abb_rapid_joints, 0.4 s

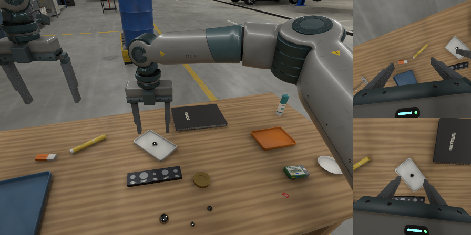R joints 106 7 -103 81 -73 82 -109, 631 45 79, 0 0 -100, 0 -100 0, 80. L joints 117 45 -104 86 109 -97 40, 643 331 199, 0 0 -100, 0 -100 0, 128. Torso joints 598. Camera 143 -3 488, 80 -5 -60, -6 -100 0
T_ROB_R: MoveAbsJ [106.4,7.2,-103.3,81.0,-72.6,81.9,-109.1], vmax, fine, tool0;
T_ROB_R: g_MoveTo 80.2;
T_ROB_L: MoveAbsJ [117.4,44.8,-103.6,85.9,108.6,-97.3,40.0], vmax, fine, tool0;
T_ROB_L: g_MoveTo 128.0;
Set_torso [598.4];

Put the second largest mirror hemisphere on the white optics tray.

T_ROB_R: MoveAbsJ [109.8,6.9,-101.2,78.8,-69.5,85.7,-110.7], vmax, fine, tool0;
T_ROB_L: MoveAbsJ [117.4,44.8,-103.7,85.9,108.6,-97.3,40.0], vmax, fine, tool0;
